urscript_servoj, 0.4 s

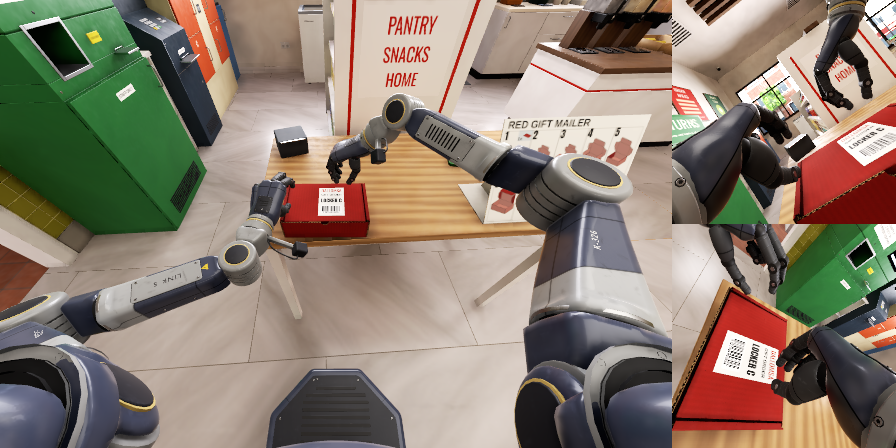R joints 22 93 -87 60 112 -59 -43, 617 -21 939, 11 2 -99, 28 96 5, 19, tips 15 30 125, 21 64 126, 4 63 125, -12 64 122, -28 66 109. L joints 59 63 -109 117 -35 -54 94, 553 126 942, 79 -13 -60, -59 9 -80, 40, tips 15 -14 125, 24 -69 125, 7 -69 125, -10 -40 66, -21 -39 60. Torso joints 490. Base. Head 0 50. Camera 111 0 1347, 64 0 -77, 0 -100 0
servoj([0.3784, 1.6157, -1.5219, 1.0388, 1.9623, -1.0282, -0.7534]) # right
rq_move(206) # right
set_thumb([0.015, 0.030, 0.125]) # right
set_index([0.021, 0.064, 0.126]) # right
set_middle([0.004, 0.063, 0.125]) # right
set_ring([-0.012, 0.064, 0.122]) # right
set_little([-0.028, 0.066, 0.109]) # right
servoj([1.0362, 1.1036, -1.8994, 2.0465, -0.6077, -0.9481, 1.6389]) # left
rq_move(150) # left
set_thumb([0.015, -0.014, 0.125]) # left
set_index([0.024, -0.069, 0.125]) # left
set_middle([0.007, -0.069, 0.125]) # left
set_ring([-0.010, -0.040, 0.066]) # left
set_little([-0.021, -0.039, 0.060]) # left
set_torso([0.490])
set_base([0.000, 0.000, 0.0000])
set_head([-0.0018, 0.8718])

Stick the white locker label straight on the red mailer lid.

servoj([0.5760, 1.6331, -1.5186, 1.2309, 1.9864, -0.9702, -0.6682]) # right
rq_move(181) # right
set_thumb([0.015, 0.026, 0.125]) # right
set_index([0.021, 0.068, 0.126]) # right
set_middle([0.004, 0.069, 0.125]) # right
set_ring([-0.012, 0.070, 0.122]) # right
set_little([-0.028, 0.071, 0.109]) # right
servoj([1.1995, 1.1974, -1.9213, 2.0941, -0.5837, -0.8062, 1.6996]) # left
rq_move(139) # left
set_thumb([0.015, -0.016, 0.124]) # left
set_index([0.024, -0.077, 0.126]) # left
set_middle([0.006, -0.077, 0.126]) # left
set_ring([-0.010, -0.041, 0.066]) # left
set_little([-0.021, -0.038, 0.060]) # left
set_torso([0.492])
set_base([0.000, 0.000, -0.0001])
set_head([-0.0038, 0.8712])
